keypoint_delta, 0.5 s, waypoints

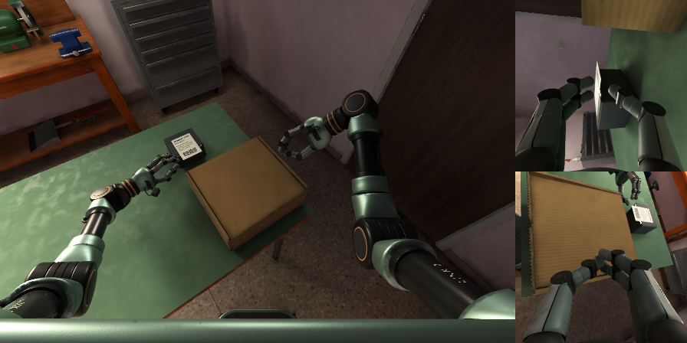R 83 531 454, -72 69 1, -40 -42 82, 0, tips 0 -4 145, 12 4 146, -12 5 146. L -296 654 502, 68 14 72, -9 99 -10, 21, tips 0 20 145, 12 -18 147, -12 -18 146. Base. Head 0 54. Camera 733, 0 81 58, 100 0 0

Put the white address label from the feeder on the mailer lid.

R500500500t500500500i500499500m500499500 L533505536500491501499500499t500498500i500501500m500501500 B500500500
